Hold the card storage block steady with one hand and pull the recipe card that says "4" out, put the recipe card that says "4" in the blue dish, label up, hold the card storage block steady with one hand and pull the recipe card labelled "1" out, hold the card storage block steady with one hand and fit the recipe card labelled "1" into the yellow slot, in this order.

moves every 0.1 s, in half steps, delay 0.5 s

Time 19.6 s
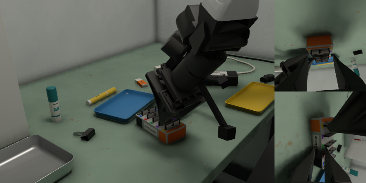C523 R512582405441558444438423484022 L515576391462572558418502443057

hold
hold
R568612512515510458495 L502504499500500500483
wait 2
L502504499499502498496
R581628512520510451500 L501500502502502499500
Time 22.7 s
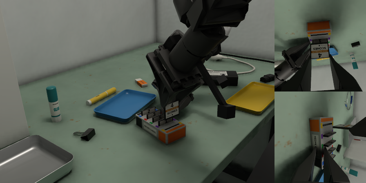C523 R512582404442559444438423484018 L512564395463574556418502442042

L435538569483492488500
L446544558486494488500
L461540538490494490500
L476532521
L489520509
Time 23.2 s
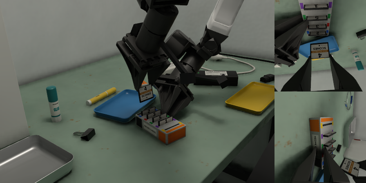C523 R512582404442559444438423484018 L494564416468585542423503436042

L495512504
L497506502499498498500
hold
hold
hold
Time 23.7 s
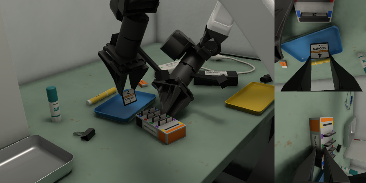C523 R512582404442559444438423484018 L488571423470588537425502434042

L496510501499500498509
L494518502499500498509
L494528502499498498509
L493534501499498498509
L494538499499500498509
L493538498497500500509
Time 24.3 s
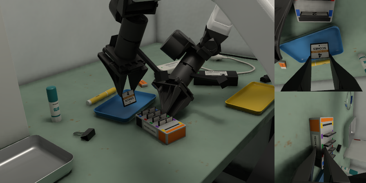C523 R512582404442559444438423484018 L487571423471588536425502434042

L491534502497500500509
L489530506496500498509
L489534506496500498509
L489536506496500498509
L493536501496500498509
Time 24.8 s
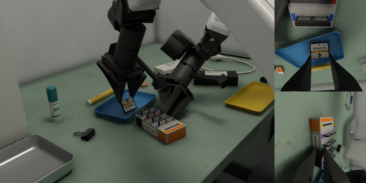C523 R512582404442559444438423484018 L486578423471589535426502433042

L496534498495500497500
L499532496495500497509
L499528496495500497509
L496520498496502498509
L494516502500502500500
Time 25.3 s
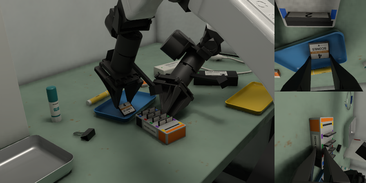C523 R512582404442559444438423484018 L484582426471589534426502433043

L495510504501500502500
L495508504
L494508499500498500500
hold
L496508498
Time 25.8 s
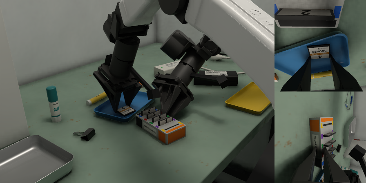C523 R512582404442559444438423484018 L483584427472590534425502434043

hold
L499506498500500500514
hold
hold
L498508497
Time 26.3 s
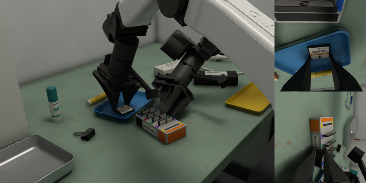C523 R512582404442559444438423484018 L482584428471589535425502433043

L498506497
L499496498
L502484496
L507464489
L512446480501500502500
L531440462504504502500
L551446442505506503500
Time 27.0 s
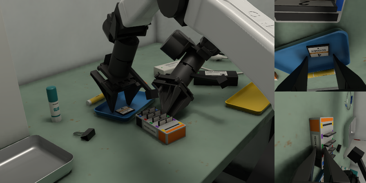C523 R512582404442559444438423484018 L482584428471589535425502434057

L567456426505508503500
L573466422504510502500
L576474416504510502500
L576482412502510503500
L571488416502508503500
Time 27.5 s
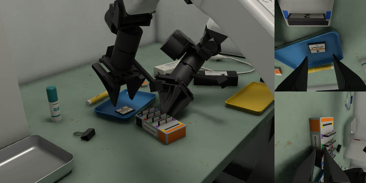C523 R512582404442559444438423484018 L489574419471588537424502435057

L561494429502508503500
L541504452
L523514471
L511516488
L505514496
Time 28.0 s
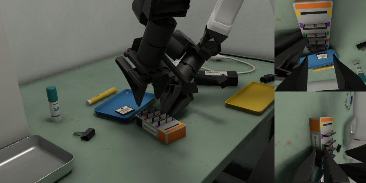C523 R512582404442559444438423484018 L507569400472587541419502441057

hold
hold
L503506498500502500500
hold
hold
